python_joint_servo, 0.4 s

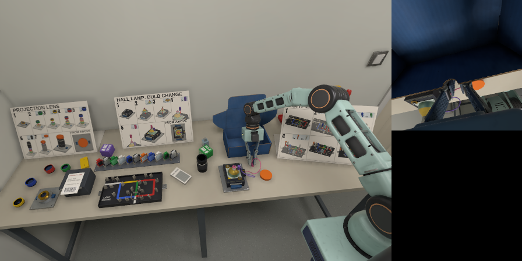R joints -6 65 23 70 -13 70 28, 499 205 24, -40 1 -92, -1 -100 -1, 12. Torso joints 440. Base. Camera -171 510 896, 73 -3 -68, -9 -99 -5
arm.servo_j([-0.103, 1.131, 0.410, 1.228, -0.228, 1.224, 0.485])
arm.gripper.move(0.012)
torso.move(0.440)
base.move(0.000, 0.000, 0.000)

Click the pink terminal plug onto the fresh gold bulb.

arm.servo_j([-0.097, 1.113, 0.416, 1.242, -0.222, 1.227, 0.480])
arm.gripper.move(0.000)
